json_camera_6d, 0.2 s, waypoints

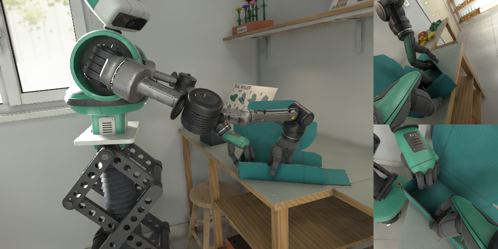R 291 164 915, -25 97 -7, 8 10 99, 0, tips 19 39 124, 20 53 126, 5 52 123, -12 45 119, -27 48 109. L 203 155 1006, 16 97 19, -85 3 53, 3, tips 18 -39 122, 21 -58 124, 4 -56 122, -13 -58 121, -27 -60 109. Base. Camera 422, -9 -97 -23
{"right": {"position": [0.291, 0.164, 0.915], "rotation": [-0.966, -0.237, 0.102, 0.081, 0.096, 0.992], "gripper": 0.000, "thumb": [0.019, 0.039, 0.124], "index": [0.020, 0.053, 0.126], "middle": [0.005, 0.052, 0.123], "ring": [-0.012, 0.045, 0.119], "little": [-0.027, 0.048, 0.109]}, "left": {"position": [0.203, 0.155, 1.006], "rotation": [-0.505, 0.245, -0.828, -0.849, 0.034, 0.528], "gripper": 0.003, "thumb": [0.018, -0.039, 0.122], "index": [0.021, -0.058, 0.124], "middle": [0.004, -0.056, 0.122], "ring": [-0.013, -0.058, 0.121], "little": [-0.027, -0.060, 0.109]}, "base": [0.000, 0.000, 0.000]}

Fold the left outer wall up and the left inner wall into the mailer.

{"right": {"position": [0.289, 0.174, 0.918], "rotation": [-0.964, -0.249, 0.097, 0.067, 0.126, 0.990], "gripper": 0.000, "thumb": [0.021, 0.078, 0.102], "index": [0.019, 0.030, 0.114], "middle": [0.005, 0.043, 0.119], "ring": [-0.012, 0.045, 0.119], "little": [-0.027, 0.048, 0.109]}, "left": {"position": [0.210, 0.160, 1.006], "rotation": [-0.507, 0.247, -0.826, -0.862, -0.141, 0.487], "gripper": 0.000, "thumb": [0.021, -0.068, 0.107], "index": [0.020, -0.042, 0.117], "middle": [0.004, -0.049, 0.118], "ring": [-0.013, -0.058, 0.121], "little": [-0.027, -0.061, 0.109]}, "base": [0.000, 0.000, 0.000]}
